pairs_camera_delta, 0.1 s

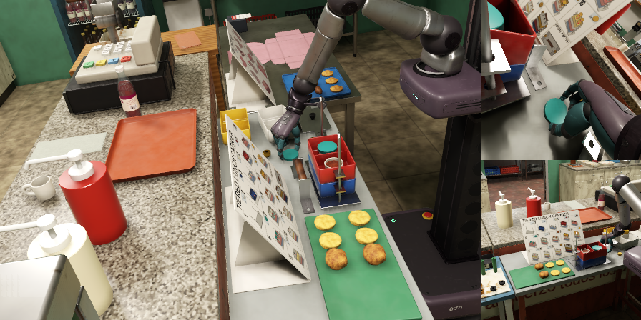R 165 -26 1519, 15 83 54, -77 44 -46, 36, tips 15 11 124, 15 79 125, 6 44 65, -10 40 58, -21 39 52. Base. Camera 872, -13 -82 -56

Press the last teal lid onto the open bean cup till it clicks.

position x=-2 y=-14 z=-10 grip=-15 thumb thumb_x=+1 thumb_y=+13 thumb_z=-1 index index_x=+1 index_y=-12 index_z=-2 middle middle_x=+0 middle_y=+0 middle_z=-2 ring ring_x=+0 ring_y=+1 ring_z=-1 little little_x=+0 little_y=+1 little_z=-1 | base forward=+0 left=+0 turn_left=+0.0
